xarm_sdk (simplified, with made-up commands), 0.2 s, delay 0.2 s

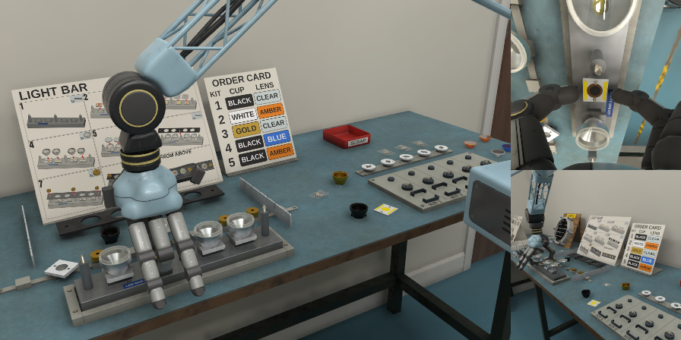R 452 609 843, -1 0 -100, -99 -15 0, 44, tips 0 -35 158, 30 125 157, 0 32 160, -30 125 156. Base. Camera -289 663 1308, 88 -28 -39, -32 -95 -4
arm.set_servo_cartesian([451.6, 609.4, 842.8, 179.7, 0.2, -81.5])
arm.set_gripper_position(243)
arm.move_thumb(0.0, -34.9, 157.7)
arm.move_index(30.3, 124.7, 156.7)
arm.move_middle(0.0, 32.0, 159.9)
arm.move_ring(-30.3, 125.1, 156.5)
base.move(0.0, 0.0, 0.0)

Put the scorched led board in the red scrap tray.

arm.set_servo_cartesian([451.7, 609.5, 842.8, 179.7, 0.2, -81.5])
arm.set_gripper_position(163)
arm.move_thumb(0.0, -27.9, 157.7)
arm.move_index(30.3, 124.1, 156.5)
arm.move_middle(0.0, 24.0, 159.9)
arm.move_ring(-30.3, 124.4, 156.7)
base.move(-0.1, 0.1, 0.0)
